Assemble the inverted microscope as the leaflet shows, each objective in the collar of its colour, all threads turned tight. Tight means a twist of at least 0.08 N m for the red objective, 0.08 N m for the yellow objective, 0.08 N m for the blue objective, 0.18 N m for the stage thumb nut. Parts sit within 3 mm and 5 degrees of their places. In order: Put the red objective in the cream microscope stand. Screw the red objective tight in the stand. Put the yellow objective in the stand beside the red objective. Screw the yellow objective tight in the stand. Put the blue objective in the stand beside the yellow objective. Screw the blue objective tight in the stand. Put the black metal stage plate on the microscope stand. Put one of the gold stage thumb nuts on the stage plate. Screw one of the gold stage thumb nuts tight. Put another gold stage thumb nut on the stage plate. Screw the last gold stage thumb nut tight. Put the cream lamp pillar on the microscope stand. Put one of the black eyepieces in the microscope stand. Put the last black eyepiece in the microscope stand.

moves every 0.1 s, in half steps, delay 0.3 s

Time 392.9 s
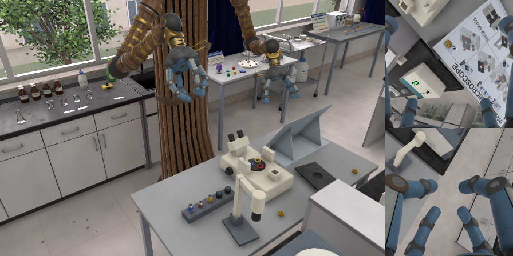C531 R500608496527571435412490453051t500462678i532500678m500532678r468500678e413618592 L617674616516587453442547566195t500610679i610500679m500390679r390500679e598637751

Rt500500501i505500502m500505502r496500502
Ri510500503m500510503
R500496506r488500504
R500494508 L500498506
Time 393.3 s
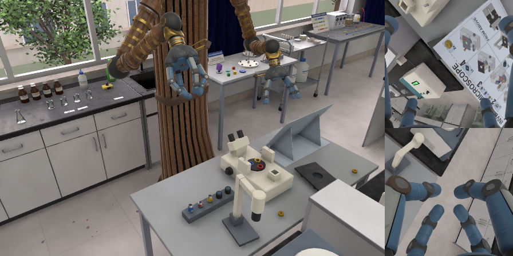C531 R500608495527571435412490453032t500471675i522500674m500522674r478500674e413618593 L617674616516587453442547566195t500610679i610500679m500390679r390500679e598637751

R500496508 L500498508
hold
hold
hold
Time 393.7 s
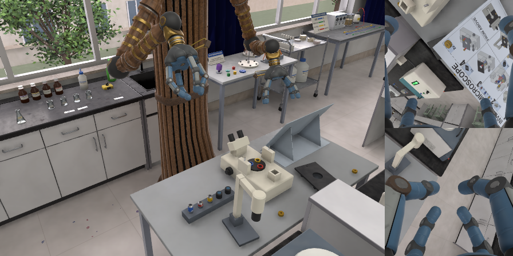C531 R500608496527571435412490453050t500465679i535500678m500535678r466500679e413618593 L617674616516587453442547566195t500610679i610500679m500390679r390500679e598637751

B500499498
B501497491
L500498502 B501494478
B502490465
B503487454
